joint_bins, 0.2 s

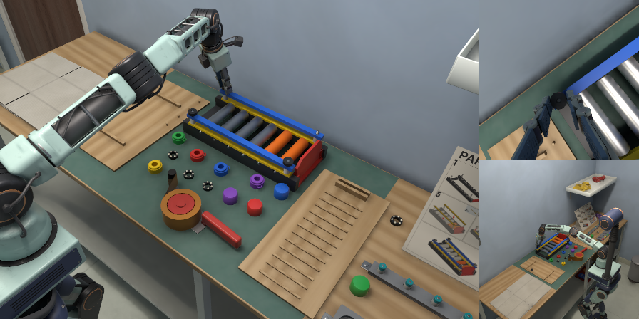R joints 7 74 51 35 -55 65 -137, 812 77 117, 32 1 -95, -35 -93 -13, 30. Torso joints 372. Base. Camera -102 -668 924, 57 42 -70, 61 -79 2

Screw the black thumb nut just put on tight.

124 127 117 124 139 128 212 45 128 128 128 128
